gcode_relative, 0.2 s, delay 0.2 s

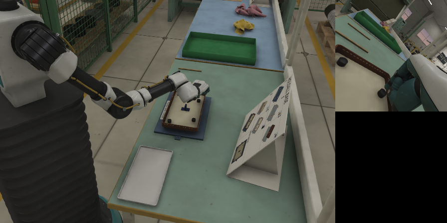R 692 -202 867, 46 13 -88, 79 38 47, 0, tips 21 44 80, 18 46 124, 6 43 75, -10 40 66, -22 38 60. Base. Camera -281 -1039 1687, 55 60 -58, 75 -66 3

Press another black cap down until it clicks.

G91 G1 X-0.9 Y-0.1 Z-1.2
